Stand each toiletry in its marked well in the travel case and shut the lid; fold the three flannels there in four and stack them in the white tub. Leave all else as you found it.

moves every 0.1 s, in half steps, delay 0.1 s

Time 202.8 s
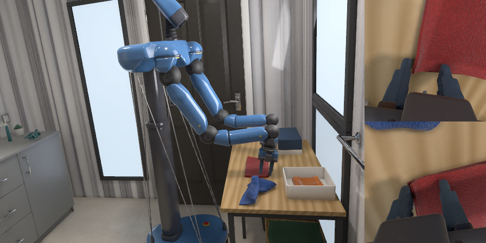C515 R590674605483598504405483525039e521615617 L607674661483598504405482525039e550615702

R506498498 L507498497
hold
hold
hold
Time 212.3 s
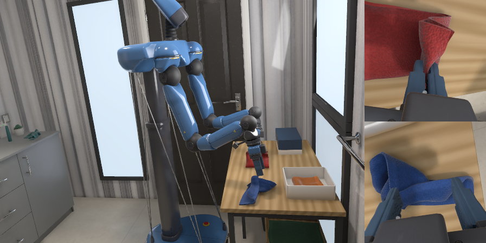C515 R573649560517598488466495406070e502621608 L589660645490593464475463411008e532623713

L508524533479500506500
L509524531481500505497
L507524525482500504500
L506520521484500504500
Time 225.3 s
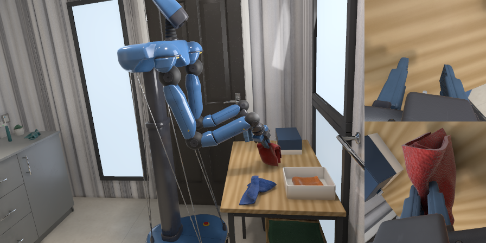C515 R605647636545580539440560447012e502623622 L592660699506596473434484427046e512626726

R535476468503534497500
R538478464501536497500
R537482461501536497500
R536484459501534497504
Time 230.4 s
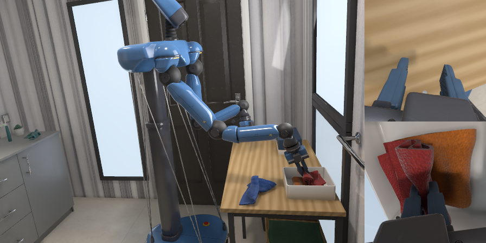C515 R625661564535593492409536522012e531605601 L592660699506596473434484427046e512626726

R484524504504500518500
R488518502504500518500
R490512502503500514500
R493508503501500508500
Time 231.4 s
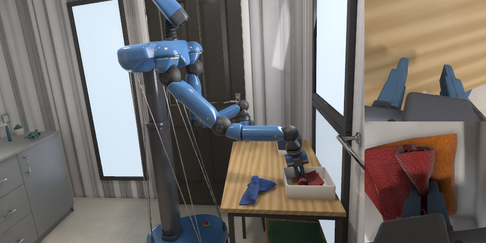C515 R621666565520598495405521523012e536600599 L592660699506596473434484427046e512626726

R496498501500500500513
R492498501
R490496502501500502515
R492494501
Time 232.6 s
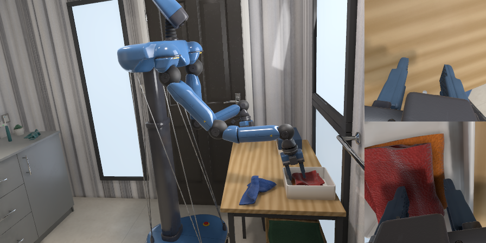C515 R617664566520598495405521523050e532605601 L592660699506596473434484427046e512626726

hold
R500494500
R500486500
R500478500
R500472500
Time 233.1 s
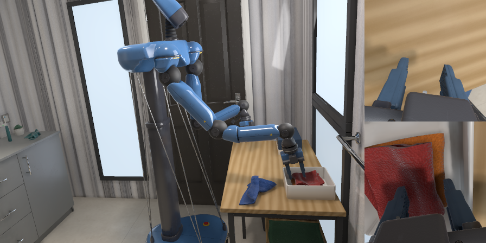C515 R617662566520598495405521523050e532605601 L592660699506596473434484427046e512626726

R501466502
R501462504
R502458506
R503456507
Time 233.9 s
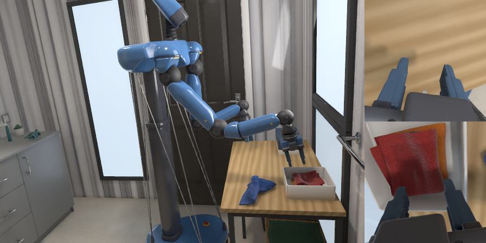C515 R618647568520598495405521523050e533604601 L592660699506596473434484427046e512626726

hold
R485500493
R465500485498502501497
R443502479499504503500
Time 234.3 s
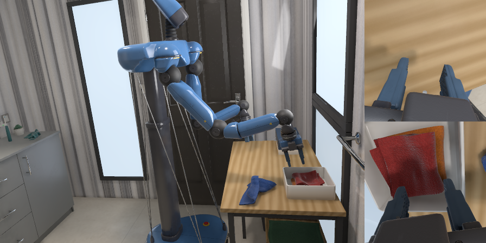C515 R615647567520598495405521523050e532605601 L592660699506596473434484427046e512626726

R425504470498504505500
R417504467498504505500
R416504465497504503500
R416504465497504503500
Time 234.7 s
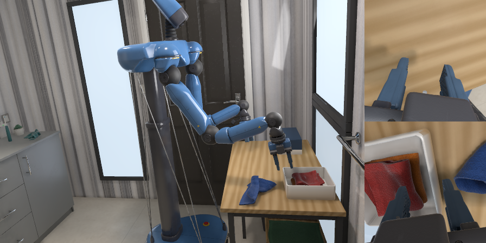C515 R599648560518598493405519526047e522611601 L592660699506596473434484427046e512626726

R415506468498506505500
R418510469498506505500
R419516471500504506500
R419522472502506506500
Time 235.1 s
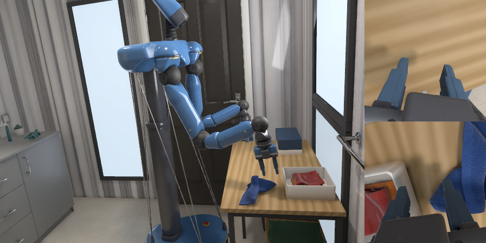C515 R580650553514599490406517529047e511617602 L592660699506596473434484427046e512626726

R419528472502506506500
R419530472500506506500
R420530474502506506500
R427534480504504505500
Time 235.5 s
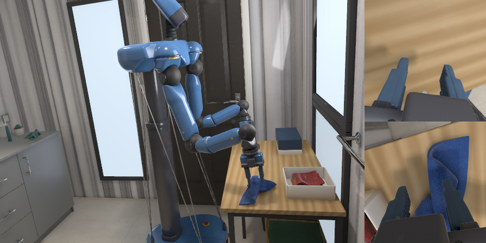C515 R562656547510599491407512534047e501621604 L592660699506596473434484427046e512626726

R437538485504504505500
R452544492504504505500
R468546499505502502500
R480538503504500500500
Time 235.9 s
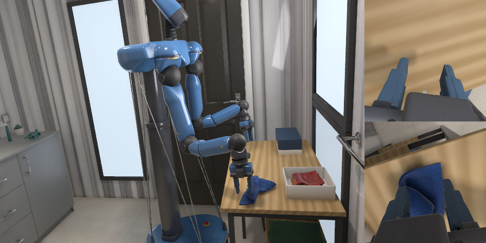C515 R549665544507600495407508537047e494623606 L592660699506596473434484427046e512626726

R489526504504500500500
R494512502
hold
R500500500
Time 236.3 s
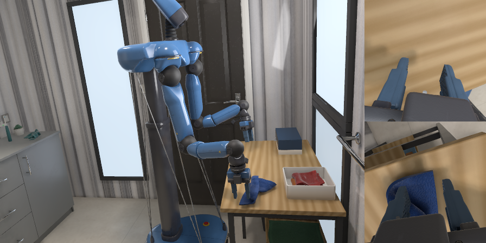C515 R547670545507600498407507537047e492623607 L592660699506596473434484427046e512626726

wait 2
R500506500
R500514500
R500520500
R500522500
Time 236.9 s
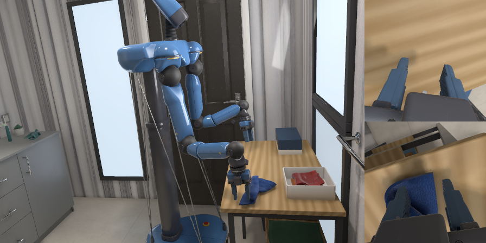C515 R547673545507600498407507537047e492623607 L592660699506596473434484427046e512626726

R500520500
R500516500
R500510500
R500506500
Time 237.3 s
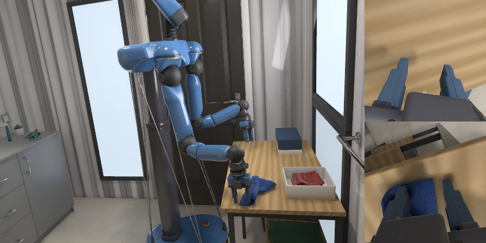C515 R547677545507600498407507537047e492623608 L592660699506596473434484427046e512626726

hold
hold
R502500499500500500494
R504500499
R506500498500500500493
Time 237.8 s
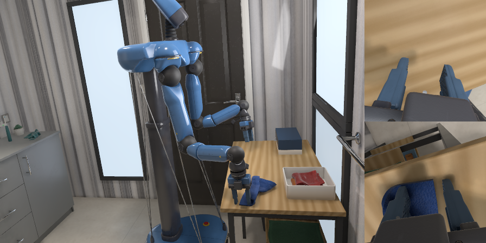C515 R547677545507600498407507537047e492623608 L592660699506596473434484427046e512626726

R506500498
R506500498500500500493
R506500498
R506500498500500500493
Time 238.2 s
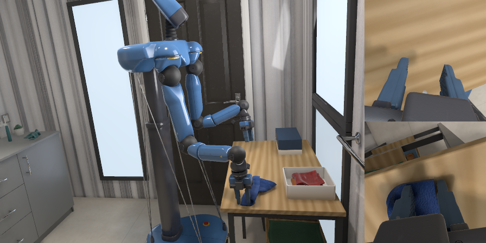C515 R548677544507600497407507537033e493623607 L592660699506596473434484427046e512626726

R506500498
R506500498500500500493
R506500498
R504500499500500500494
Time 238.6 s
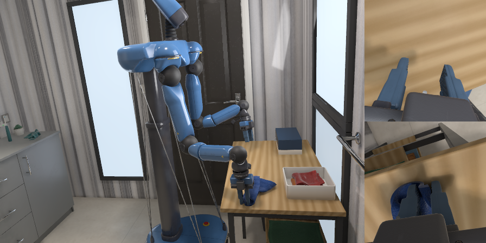C515 R550677544507600497407507537019e494623606 L592660699506596473434484427046e512626726

R506498498
R506500498500500500495
R506500498
R504500499500500500497
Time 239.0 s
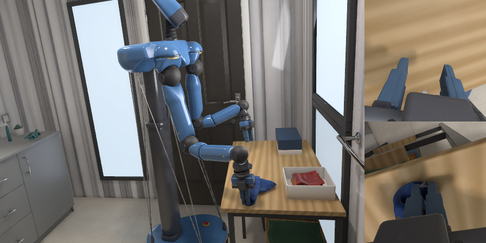C515 R551677544507600497407507537009e494622605 L592660699506596473434484427046e512626726

hold
hold
R500494500498500501500
R501484502497500497497
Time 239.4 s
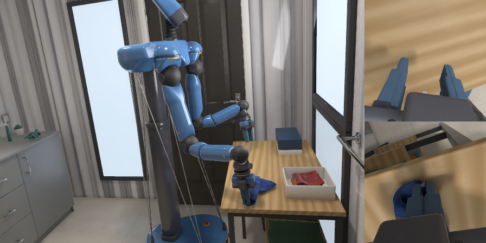C515 R551676543507600497407507537005e495622605 L592660699506596473434484427046e512626726

R502472506493500494500
R503460507491500493500
R506454511491498493504
R509450512490498491500
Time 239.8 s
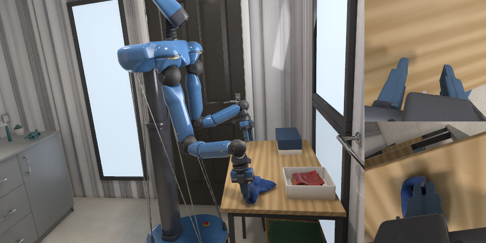C515 R552669545511599492408514536004e493623608 L592660699506596473434484427046e512626726

R511444517491498486500
R515440522490498485500
R518438525489498483500
R517438528489498483500
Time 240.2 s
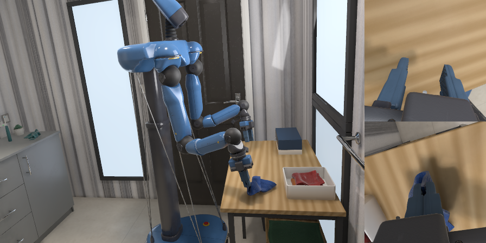C515 R555657549521596484409526533004e490624612 L592660699506596473434484427046e512626726

R517436528489498483500
R519436529489496483500
R520436531491496482500
R521436535493496481500
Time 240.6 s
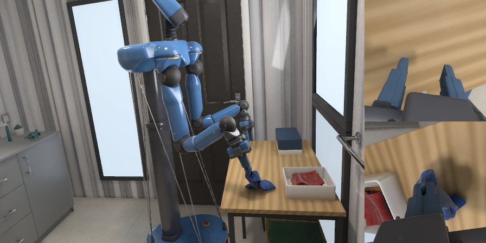C515 R559642555534591477413540528004e487625617 L592660699506596473434484427046e512626726

R525436540493496481500
R526436541496496482500
R526436541496494482500
R527434543496494482500
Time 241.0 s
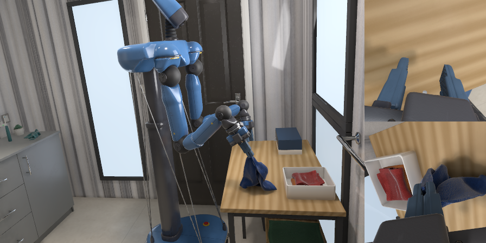C515 R564628564547584474418553524004e486625619 L592660699506596473434484427046e512626726

R527434543496496482500
R527436543496496482500
R526442548498496484500
R528448553499494485500
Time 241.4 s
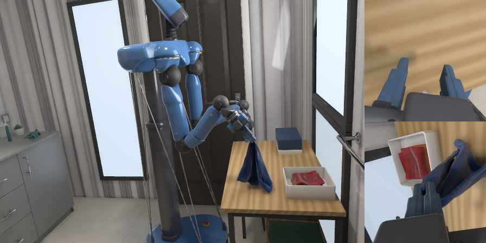C515 R570613574558577473425564519004e487625619 L592660699506596473434484427046e512626726

R531456559500494487500
R532462563501496487500
R533462565502496489500
R533462565502496489500
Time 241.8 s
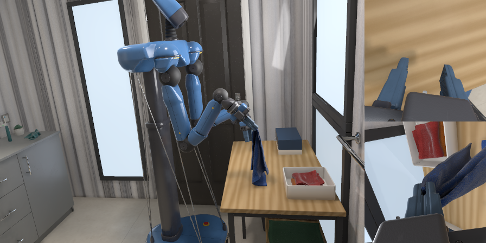C515 R577604587566571475431571517004e491625619 L592660699506596473434484427046e512626726

R533464565502494489500
R531464565502494489500
R531464565505496490500
R529464562505496490500
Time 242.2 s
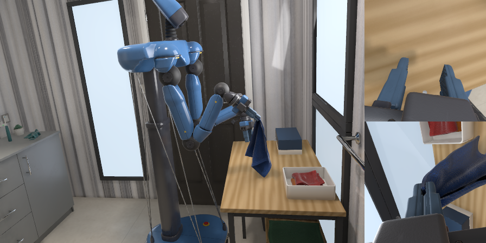C515 R585596602572565478436576516004e497624621 L592660699506596473434484427046e512626726

R524472548501496491500
R516482532500496494500
R507490514
R501496504
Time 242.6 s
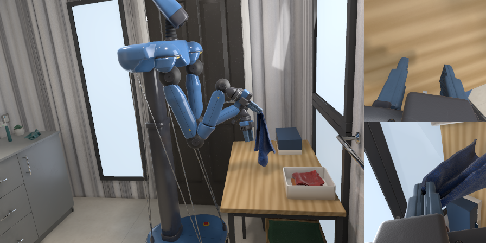C515 R589590612576562481440579515004e503623624 L592660699506596473434484427046e512626726

hold
hold
hold
hold
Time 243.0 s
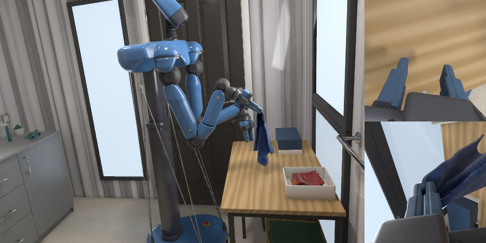C515 R589590612576562481440579515004e503622624 L592660699506596473434484427046e512626726

hold
hold
hold
hold
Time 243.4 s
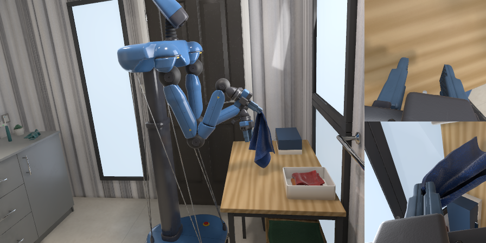C515 R589590612576562481440579515004e503622624 L592660699506596473434484427046e512626726

hold
hold
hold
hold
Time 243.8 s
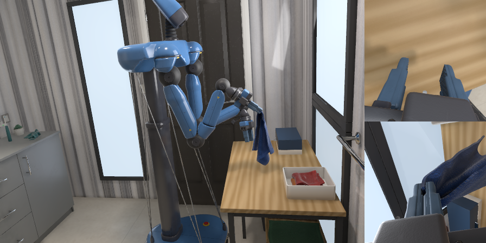C515 R589590612576562481440579515004e503622624 L592660699506596473434484427046e512626726

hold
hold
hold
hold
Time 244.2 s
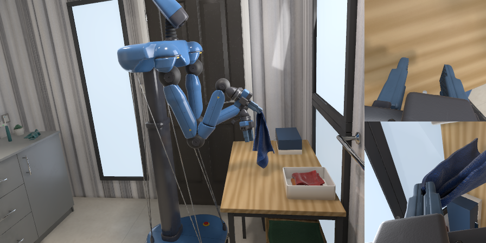C515 R589590612576562481440579515004e503622624 L592660699506596473434484427046e512626726

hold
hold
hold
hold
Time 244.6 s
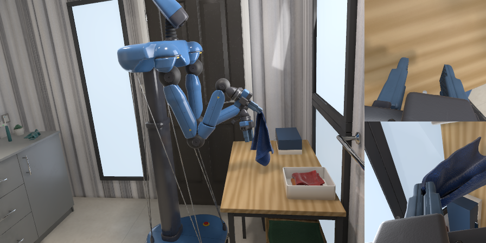C515 R589590612576562481440579515004e503622624 L592660699506596473434484427046e512626726

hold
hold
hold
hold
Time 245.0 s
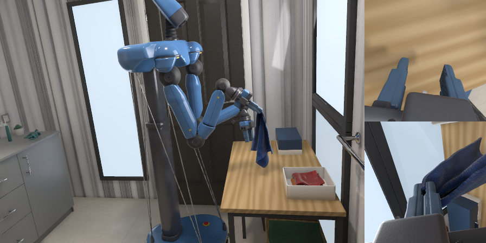C515 R589590612576562481440579515004e503622624 L592660699506596473434484427046e512626726

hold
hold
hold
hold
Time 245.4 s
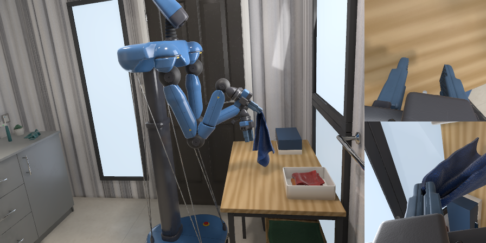C515 R589590612576562481440579515004e503622624 L592660699506596473434484427046e512626726

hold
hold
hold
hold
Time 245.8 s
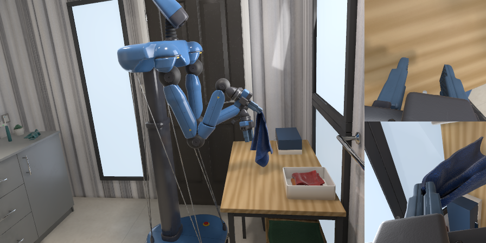C515 R589590612576562481440579515004e503622624 L592660699506596473434484427046e512626726

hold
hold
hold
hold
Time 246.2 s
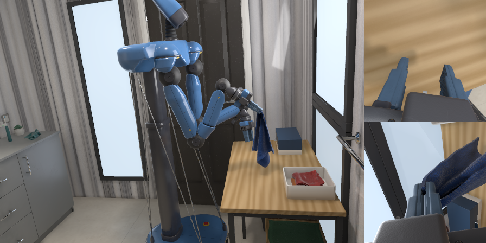C515 R589590612576562481440579515004e503622624 L592660699506596473434484427046e512626726

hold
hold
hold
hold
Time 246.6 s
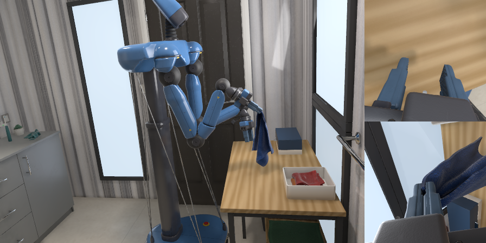C515 R589590612576562481440579515004e503622624 L592660699506596473434484427046e512626726

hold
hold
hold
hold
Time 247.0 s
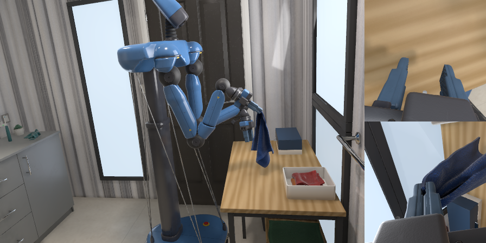C515 R589590612576562481440579515004e503622624 L592660699506596473434484427046e512626726

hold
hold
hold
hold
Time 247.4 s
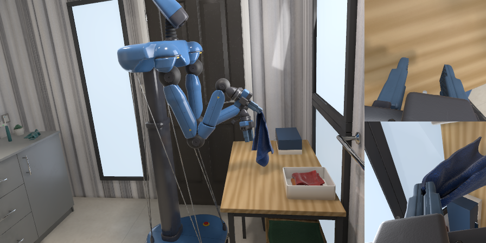C515 R589590612576562481440579515004e503622624 L592660699506596473434484427046e512626726

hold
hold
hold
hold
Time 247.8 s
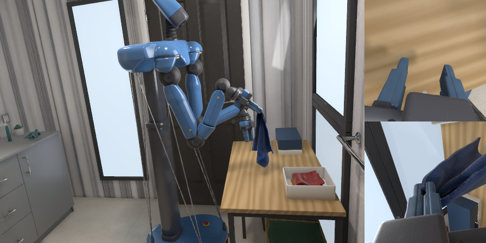C515 R589590612576562481440579515004e503622624 L592660699506596473434484427046e512626726

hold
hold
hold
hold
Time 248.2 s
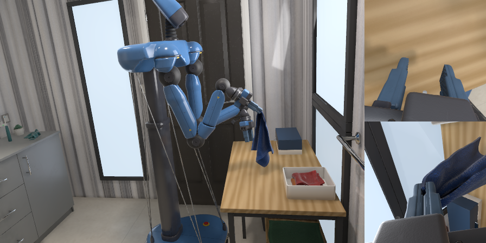C515 R589590612576562481440579515004e503622624 L592660699506596473434484427046e512626726

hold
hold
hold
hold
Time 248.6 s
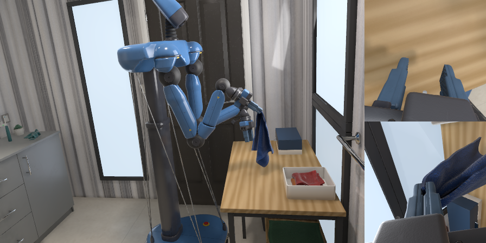C515 R589590612576562481440579515004e503622624 L592660699506596473434484427046e512626726

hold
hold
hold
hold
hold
